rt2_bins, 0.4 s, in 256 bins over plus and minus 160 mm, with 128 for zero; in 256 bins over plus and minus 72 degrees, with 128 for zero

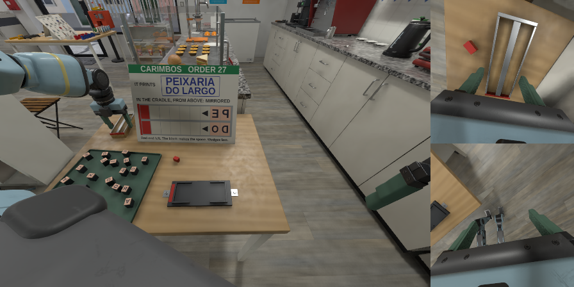R 400 -219 215, 0 0 -100, 0 -100 0, 110. L 510 641 31, 0 0 -100, 48 -88 0, 76. Base. Camera 211 33 440, 64 29 -71, 41 -91 0

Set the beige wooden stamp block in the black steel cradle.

0 128 128 128 128 128 128 0 128 128 121 128 128 128 79 128 128 128
